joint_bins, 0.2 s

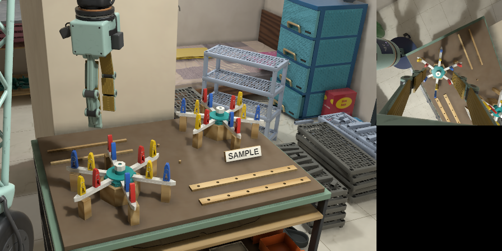R joints 33 12 123 -2 45 -88, 482 -303 1040, -1 -3 -100, 84 -55 1, 90. Torso joints 22. Base. Camera -568 -77 1538, 82 -36 -45, -39 -92 5

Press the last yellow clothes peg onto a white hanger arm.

122 126 126 128 131 134 131 128 128 128 128
